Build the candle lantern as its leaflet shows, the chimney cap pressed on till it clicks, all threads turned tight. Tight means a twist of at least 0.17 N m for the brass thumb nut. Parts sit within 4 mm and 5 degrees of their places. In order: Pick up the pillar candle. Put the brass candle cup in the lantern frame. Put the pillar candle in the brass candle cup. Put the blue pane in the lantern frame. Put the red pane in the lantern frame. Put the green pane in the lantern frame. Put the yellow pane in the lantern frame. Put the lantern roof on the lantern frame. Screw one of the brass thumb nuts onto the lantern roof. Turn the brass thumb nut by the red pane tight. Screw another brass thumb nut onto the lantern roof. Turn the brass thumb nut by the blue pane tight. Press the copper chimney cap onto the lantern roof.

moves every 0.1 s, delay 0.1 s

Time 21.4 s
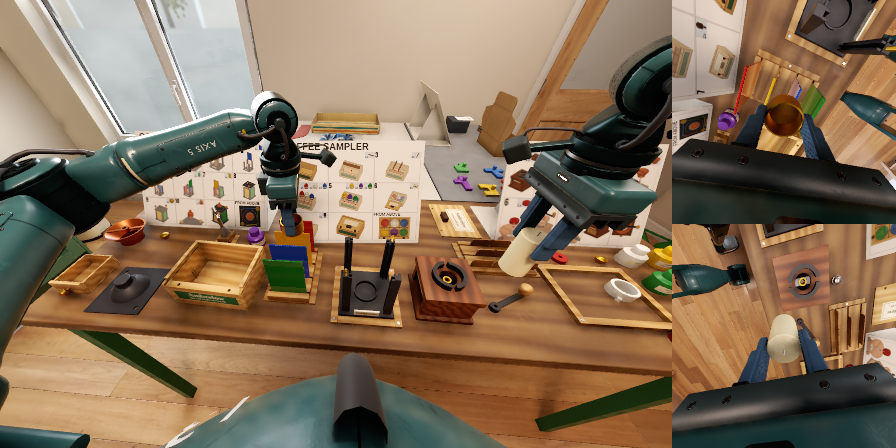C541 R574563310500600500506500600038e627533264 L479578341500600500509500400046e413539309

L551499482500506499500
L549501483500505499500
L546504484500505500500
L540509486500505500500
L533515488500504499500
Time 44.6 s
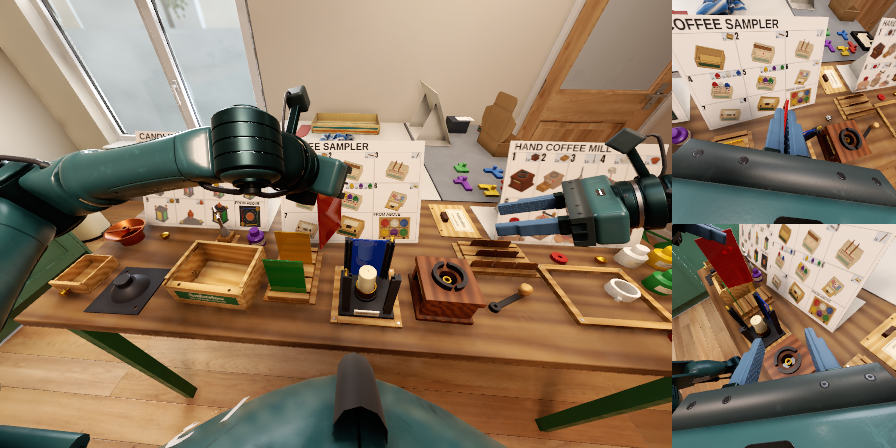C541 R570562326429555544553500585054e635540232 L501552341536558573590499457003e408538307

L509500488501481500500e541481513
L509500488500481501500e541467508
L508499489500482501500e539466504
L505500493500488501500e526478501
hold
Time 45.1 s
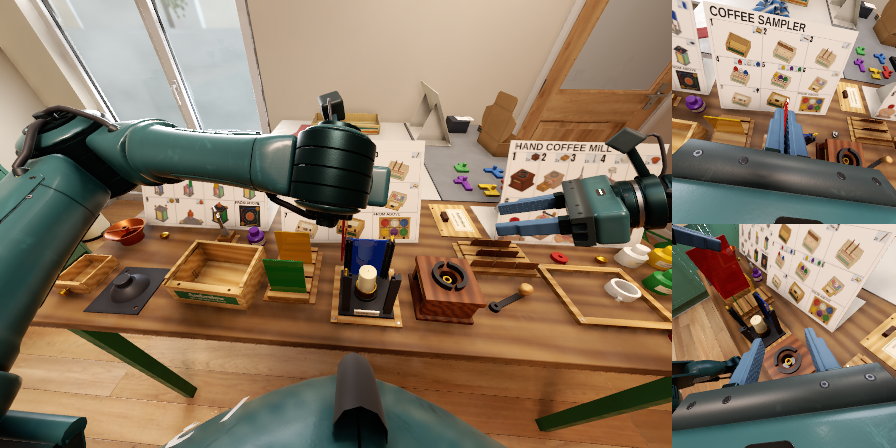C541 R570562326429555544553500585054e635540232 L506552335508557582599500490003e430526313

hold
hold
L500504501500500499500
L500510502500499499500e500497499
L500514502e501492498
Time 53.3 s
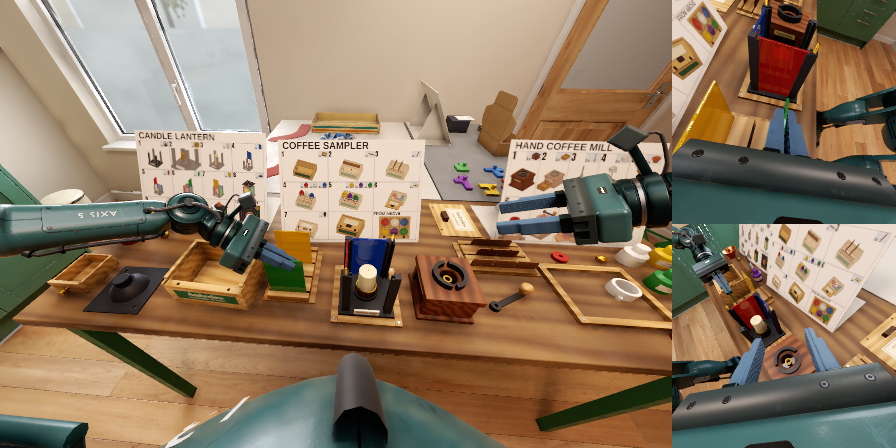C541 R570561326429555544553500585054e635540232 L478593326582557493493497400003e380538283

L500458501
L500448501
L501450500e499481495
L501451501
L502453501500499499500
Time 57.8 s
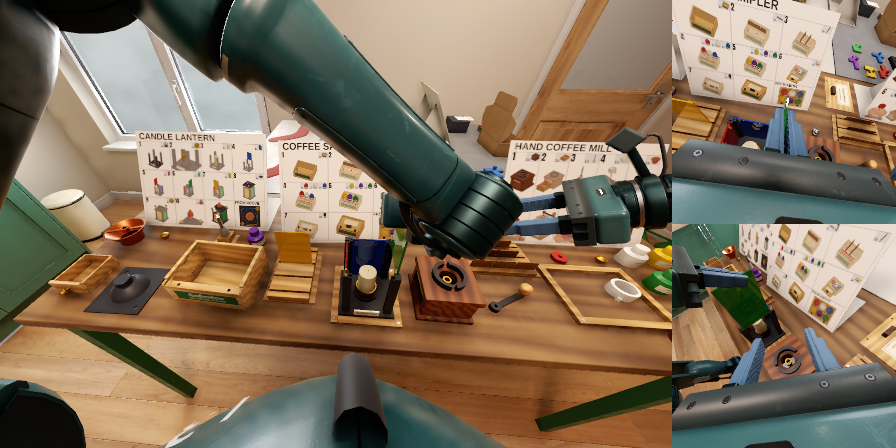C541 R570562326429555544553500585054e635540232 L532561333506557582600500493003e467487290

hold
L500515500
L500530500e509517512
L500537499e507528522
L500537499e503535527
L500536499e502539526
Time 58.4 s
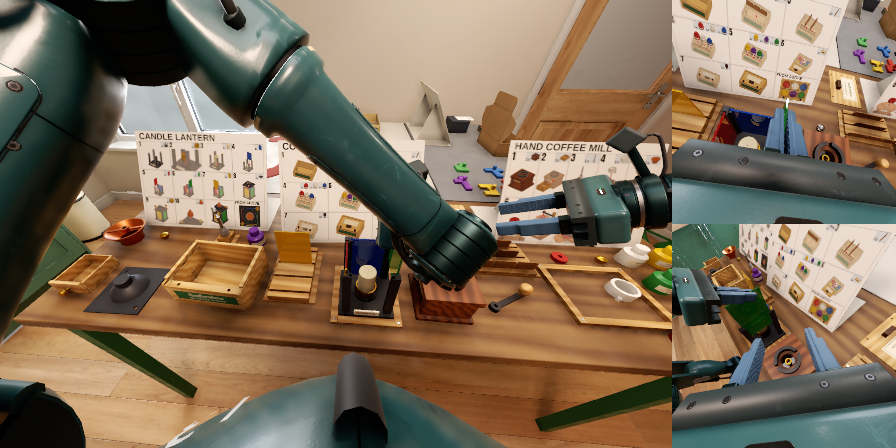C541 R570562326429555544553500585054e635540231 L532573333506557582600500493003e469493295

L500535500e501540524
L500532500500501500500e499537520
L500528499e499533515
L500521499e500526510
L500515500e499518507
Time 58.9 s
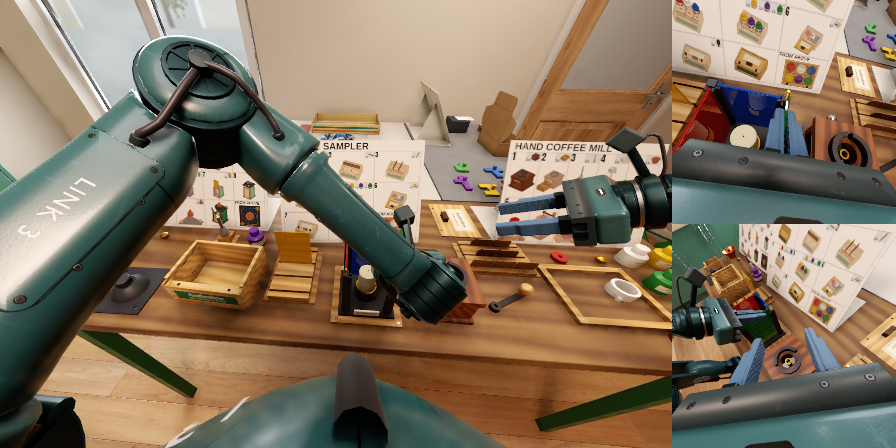C541 R570562326429555544553500585054e635540231 L532589333506557582600499493003e470513306

L500508499
hold
hold
L500503499500500500519
hold
hold
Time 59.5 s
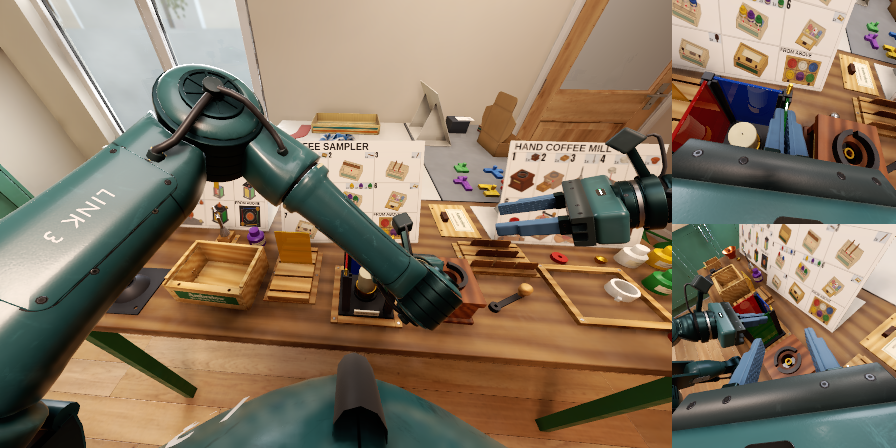C541 R570562326429555544553500585054e635540232 L532592333506557582600499493004e470518308

hold
L499497500
L499482501500501500500
L497467502500502500500
L494465503500504500500
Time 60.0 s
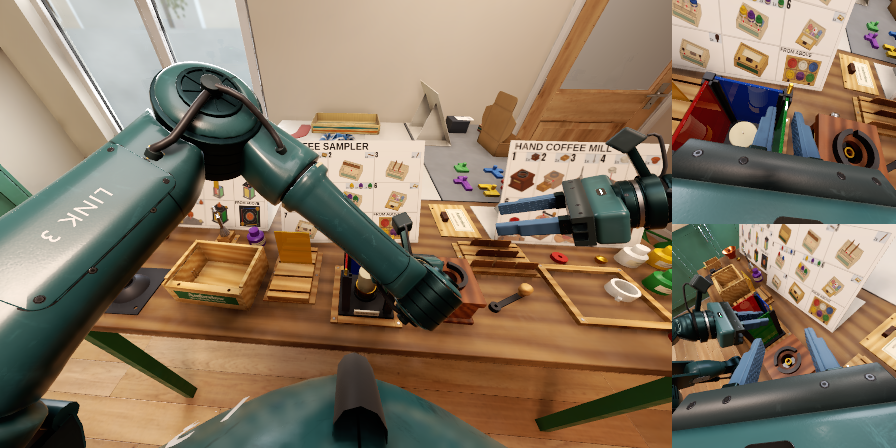C541 R570562326429555544553500585054e635540231 L531589333507557582600499492022e468516308

L490471504500507500500
L486480506500511500500
L483488506499514500500
L480495507499515500500e455490500
L479498507500516499500e453496500
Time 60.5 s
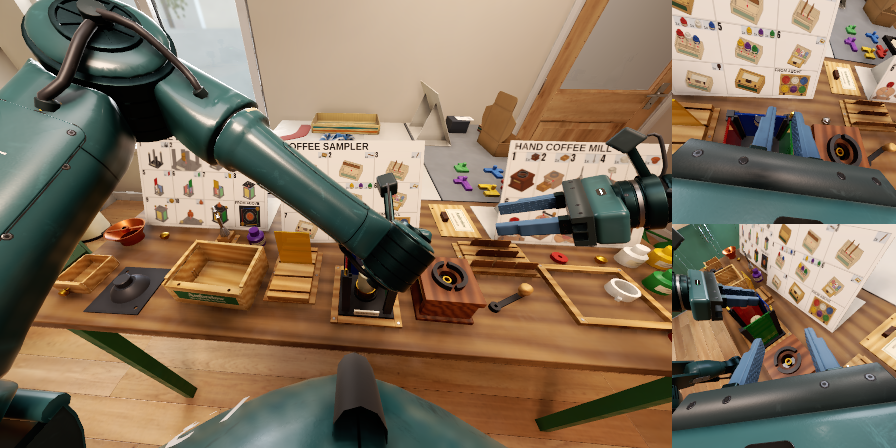C541 R570562326429554544553500585054e635540232 L525576335520557580597499477022e452507308

L487500504500511500500e462513506
Le475530512
L501502500e485538513
Le486542512
L500500500e489541509
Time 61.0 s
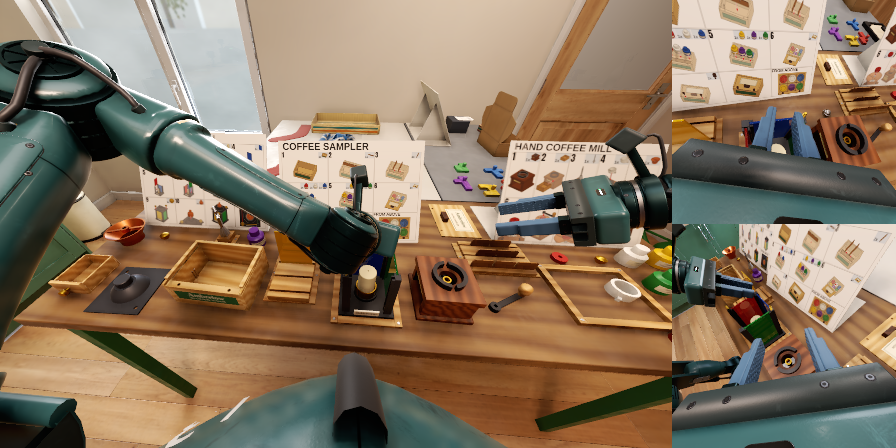C541 R570562326429555544553500585054e635540231 L520576337532558575592499462022e435515311

Le489542507
L501500500e492542505
Le494542503
L501500499e495542501
Le499544498
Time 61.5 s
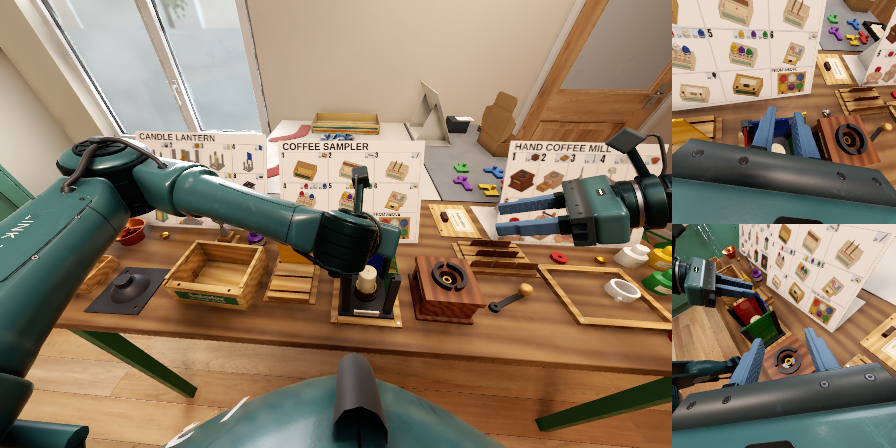C541 R570562326429555544553500585054e635540231 L520575337531558576593499462022e430538315

Le501543496
L497500501500503499504e493535493
L488501504500510499500
L479500507500516499500
L475500507500518500500
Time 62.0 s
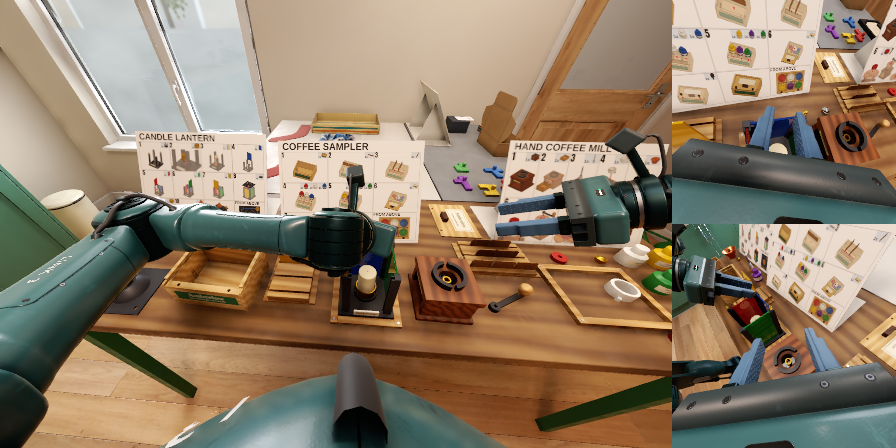C541 R570562326429555544553500585054e635540231 L517576338536558573590499457026e424556312

L476500507500518500500
L476500507500519499500
L476501506499519499500
L475500506499518500500
L475500506500518500500
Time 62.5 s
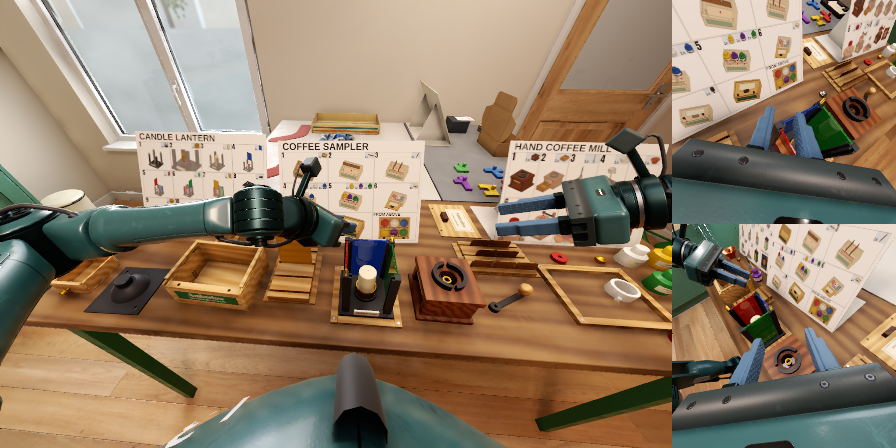C541 R570562326429555544553500585054e635540231 L505576341559558557571498429026e398553300

L475500507500518499500
L474500507499518499500
L474500507500518500500
L474500506500518500500
L475500506500518500500
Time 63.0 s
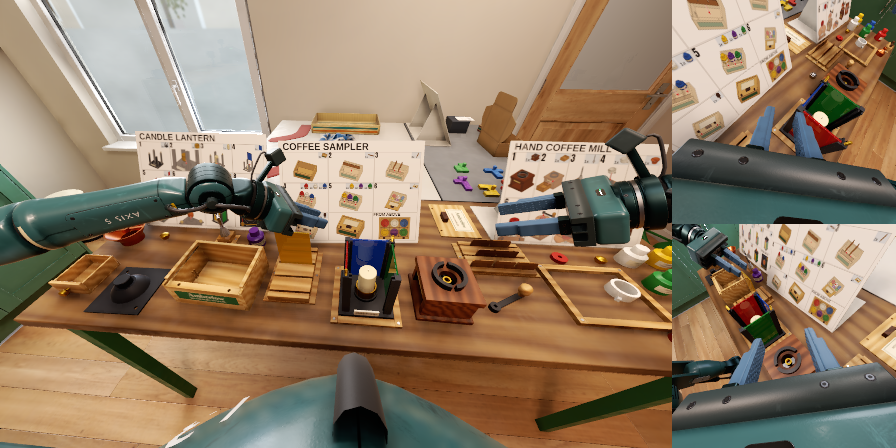C541 R570562326429555544553500585054e635540231 L491576345574558535544498410026e385547289

L474500506500519499500
L474500505500519499500
L474500505500519500500
L475500505500519500500
L477505504500517500500
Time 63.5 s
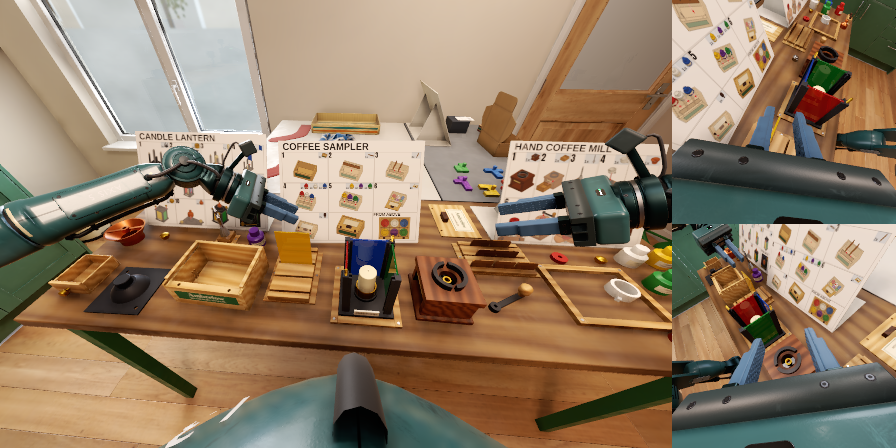C541 R570562326429555544553500585054e635540231 L477576348582557508512497401026e383550286

L484517502500512500500e505505505
L491523501500506500500e504505504
L497515500
hold
L500501500500500500500
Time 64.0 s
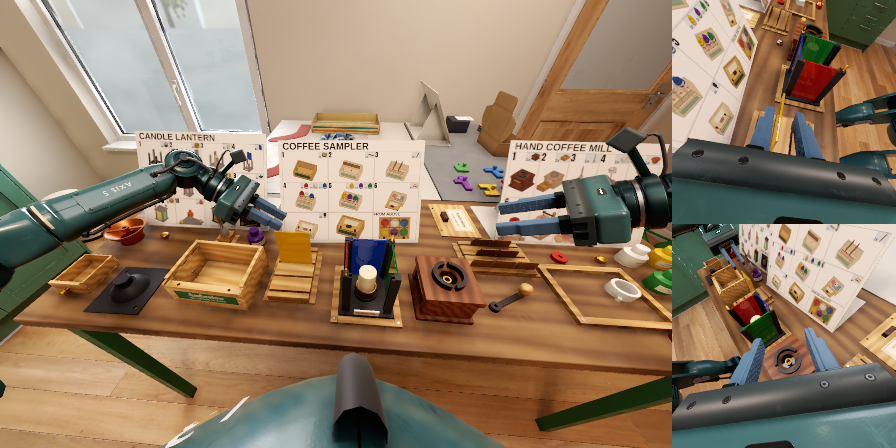C541 R570562326429555544553500585054e635540231 L469582349582556493494497400026e385553288

hold
hold
L507506499
L513513499
L516518499
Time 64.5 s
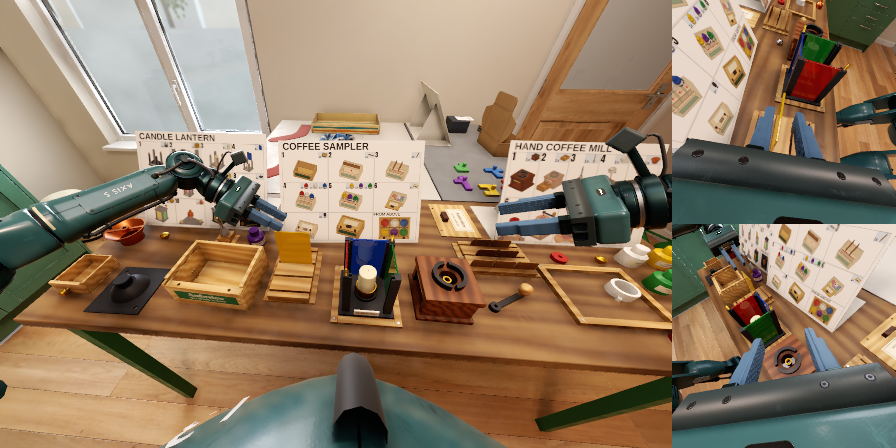C541 R570562326429555544553500585054e635540232 L470583349582556493494498400026e386553289

L515517499
L516516498
L515516498
L509510499
hold
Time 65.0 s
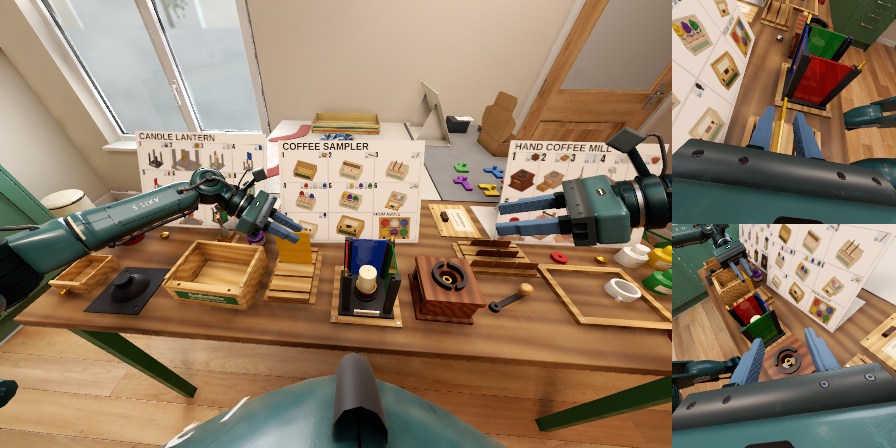C541 R570562326429555544553500585054e635540232 L479592348582556493493497400026e389557291

L500500500
L500500500500500500474
hold
hold
hold
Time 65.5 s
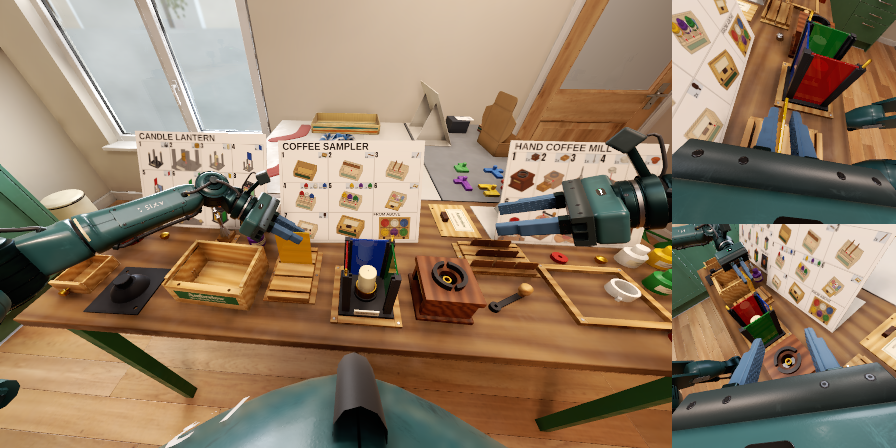C541 R570562326429555544553500585054e635540232 L479593348582556493494497400012e390558291

hold
hold
hold
hold
L500480500
L500461501
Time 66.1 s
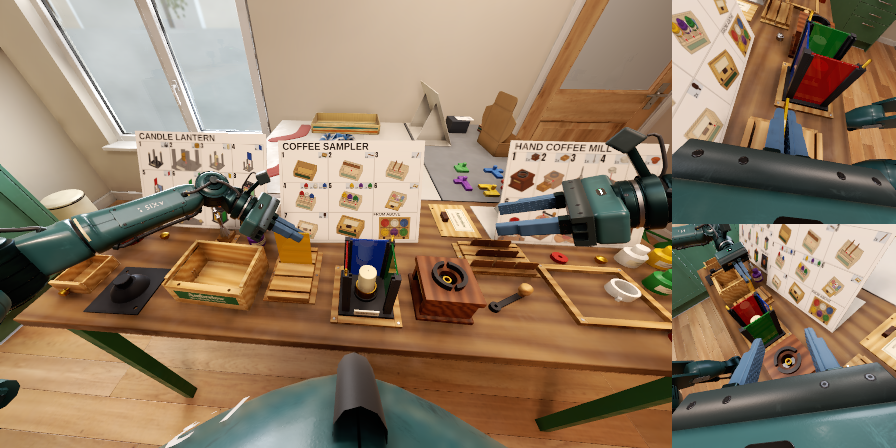C541 R570562326429555544553500585054e635540231 L479593348582557493494497400003e390558291

L500452501
L500453501
L501454500
L502455499e500480503
L506459496
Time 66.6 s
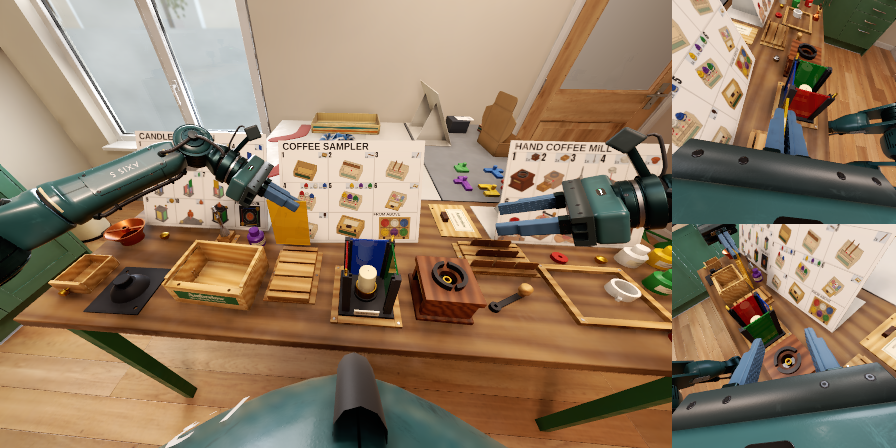C541 R570562326429555544553500585054e635540231 L479568348582557493494497400003e389549293

L510465493
L515471489
L520476486
L526482481501500500500
L531488477
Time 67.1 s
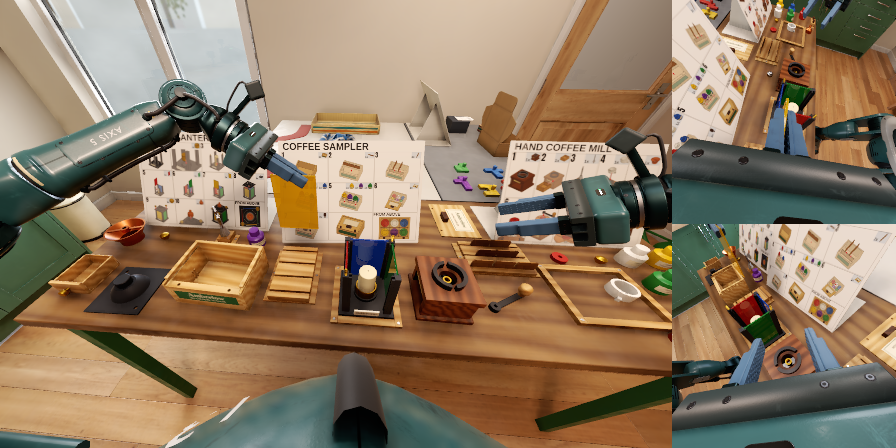C541 R570562326429555544553500585054e635540232 L487552343582557493494498400003e391542295

L535494473
L538497471
L540499470501500500500e513489510
L539500470
L539500469
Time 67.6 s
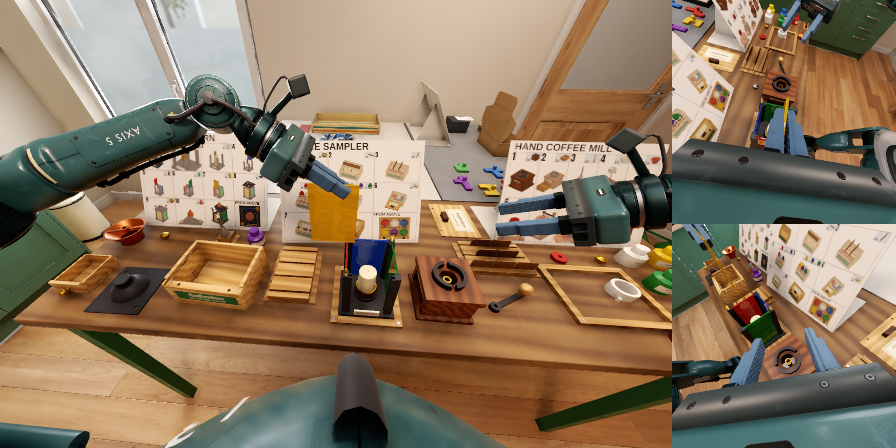C541 R570562326429555544553500585054e635540231 L507549328582557494494499400003e395538299

L538501470
L532508475501500500500
L524514482
L512510490
L504504496
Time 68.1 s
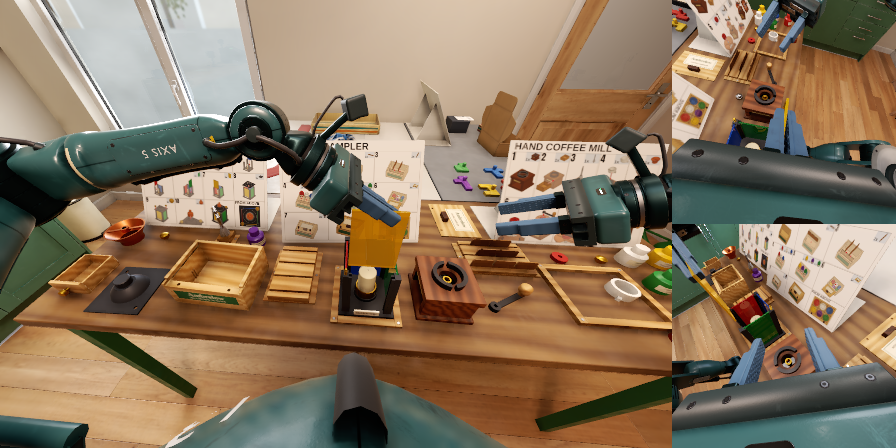C541 R570562326429555544553500585054e635540232 L523553315582558495494500400003e405534305

hold
hold
L499503501
L498506502499500499500
L498510501
L499513501
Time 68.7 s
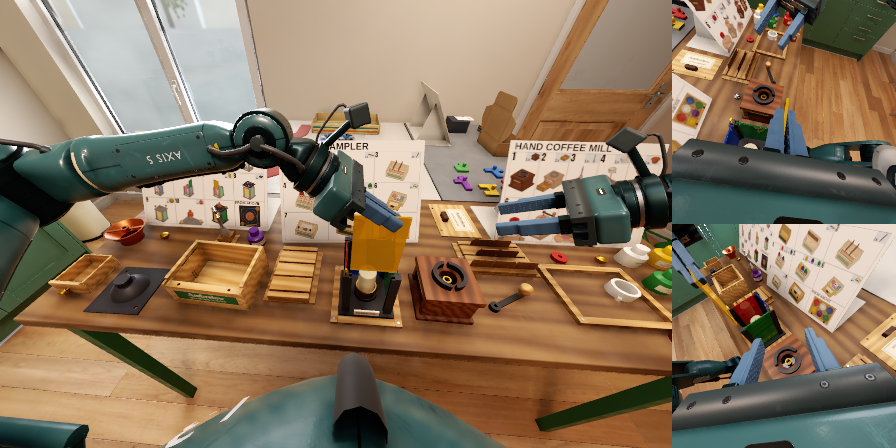C541 R570562326429555544553500585054e635540232 L523555315582557495494499400003e405535306

L500513500
L500510500
hold
L500502500
hold
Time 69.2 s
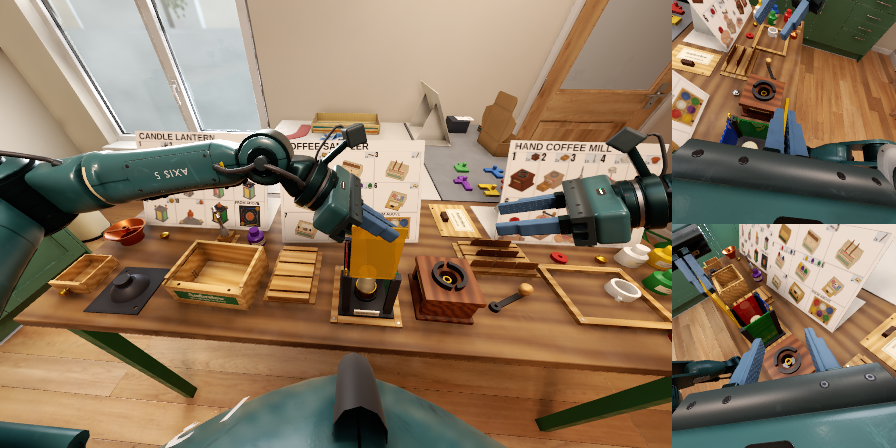C541 R570562326429555544553500585054e635540232 L523560315582557494494499400003e404538305

hold
L500514500
L500529499
L499537499
L499536499e500513499
L500536499
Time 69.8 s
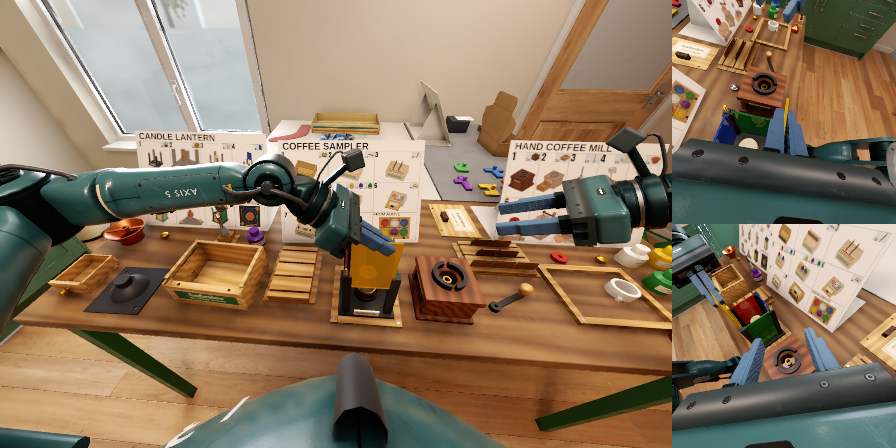C541 R570562326429555544553500585054e635540231 L523570315582557495494499400003e404543305

L500535499
L499533499
L499528499
L500521499
L500514499
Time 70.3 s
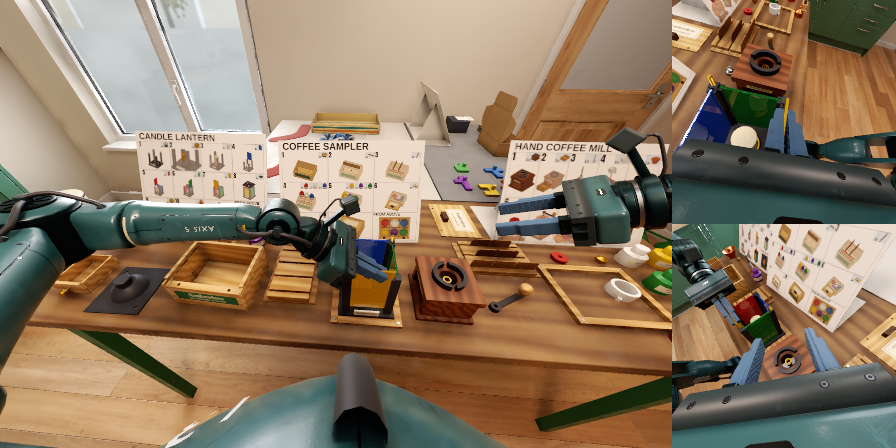C541 R570562326429555544553500585054e635540231 L523588315582557495494500400003e404551304

L500507499
hold
hold
L500502499499500500519
hold
hold
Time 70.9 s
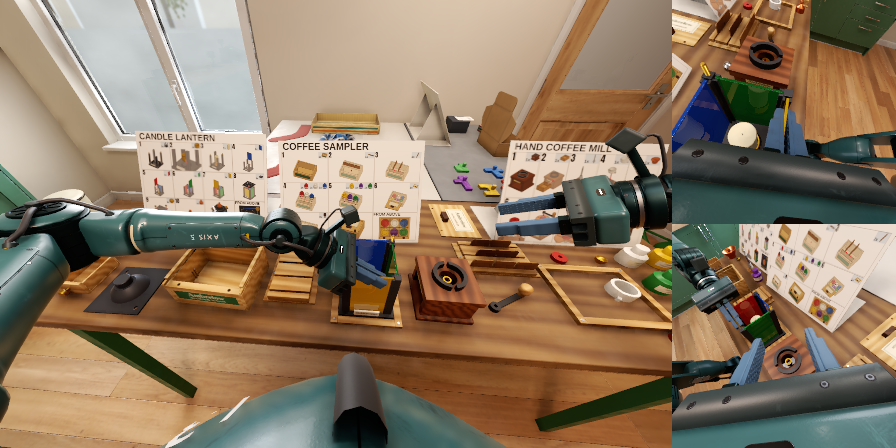C541 R570562326429555544553500585054e635540232 L523591316582557495494500400004e405553304

L500499501500500500500
hold
hold
L498490500500499500500
L495473501500498500500
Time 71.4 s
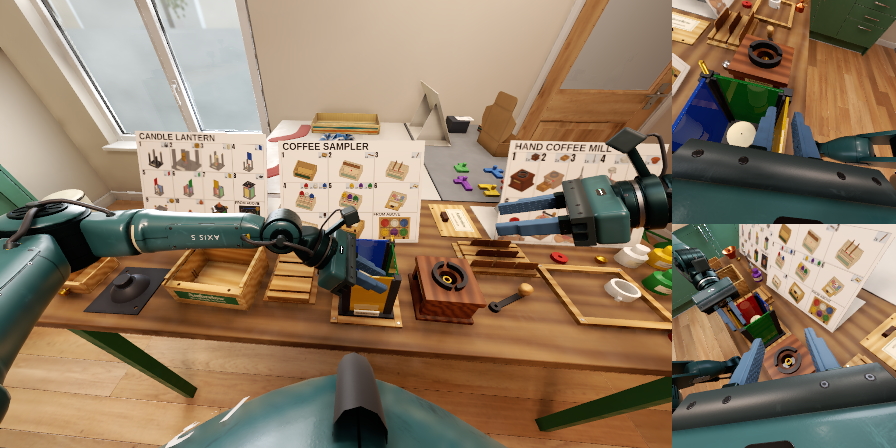C541 R570562326429555544553500585054e635540232 L523592315582557494494499400022e405553304

L489464502500496500500
L481468503500493500500
L471479503500489501536
L462487504500485501500e465483474
L455494505500483500500
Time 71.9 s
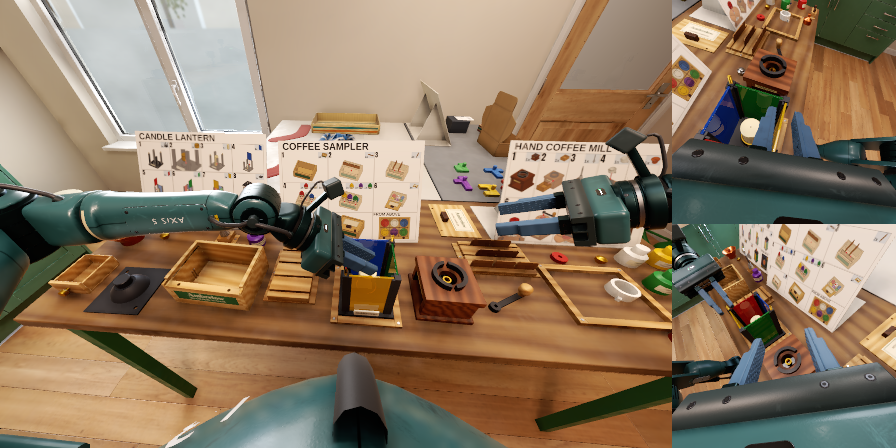C541 R570562326429555544553500585054e635540231 L515578316582557503505499400023e396544300

L451498505500482500500
L450500505499482501500
L450501505499481501500
L450501507500481501500
L448500510500481501500
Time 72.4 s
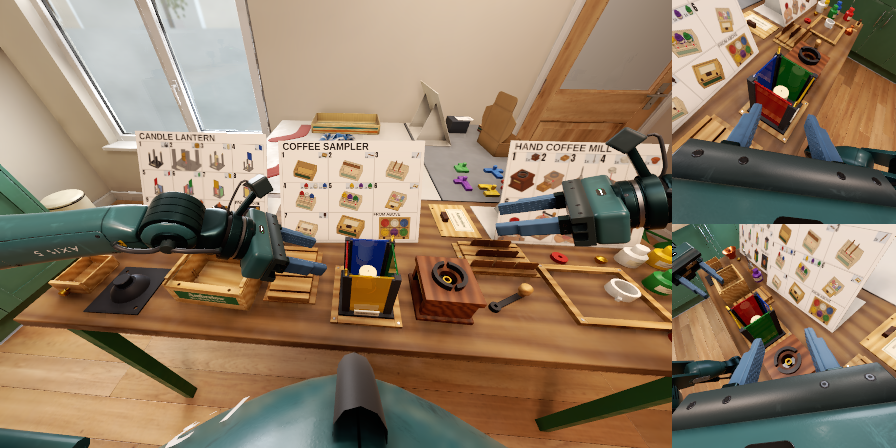C541 R570562326429555544553500585054e635540231 L489576319576558530537499407058e377542278

L447500513500482501500
L444501515500481501500
L444500514500481501500
L444500511499481501500
L444501507499481501500
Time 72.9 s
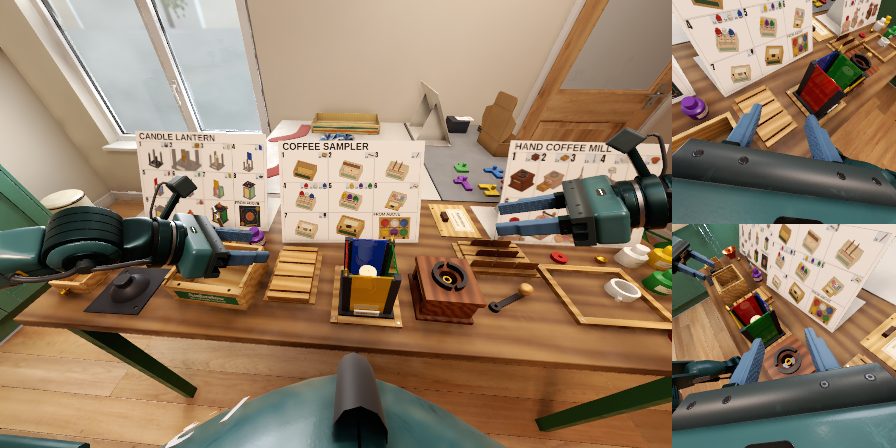C541 R570562326429555544553500585054e635540232 L460576325560559554567500426058e367541250

L443500504500480500500e498499454
L446500501500481500500e501501456
L447500499499481501500e503501459
L450500497499481501500e505499464
L451500496500481500500e506501467
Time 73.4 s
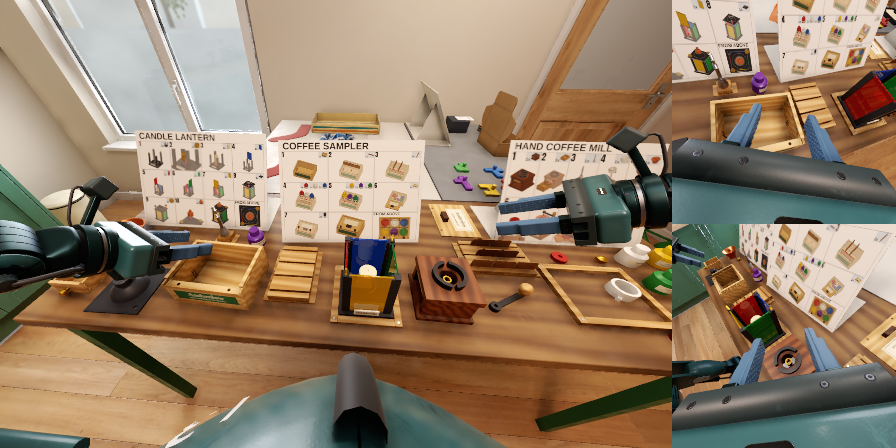C541 R570562326429555544553500585054e635540232 L431576327537560571589499454058e367540227

L451500496499481500500
L451501497499481501500
L450501498499481501500
L448500500499480500500
L447501501499481500500e502503491
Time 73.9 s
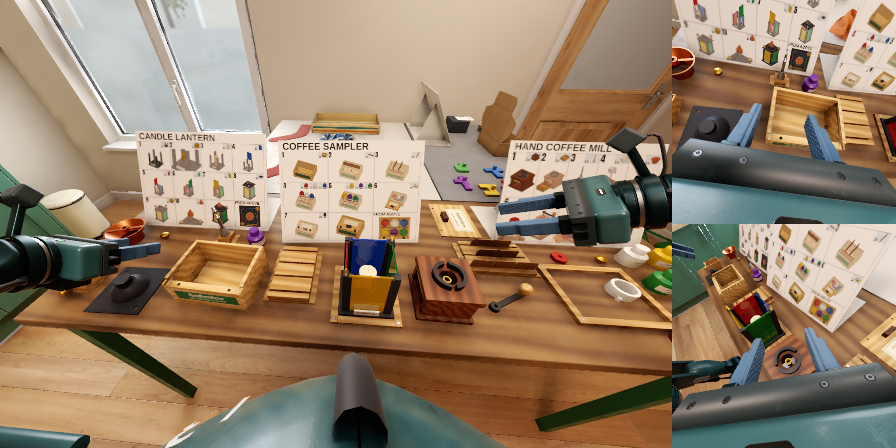C541 R570562326429555544553500585054e635540232 L404577325510561579599499487058e370540212

L447502502500482501500e502505494
Re500502500 L453506501500483501500e501505498
L461511501499485501500e500504500
L469519500499489500500
L477527500500492500500
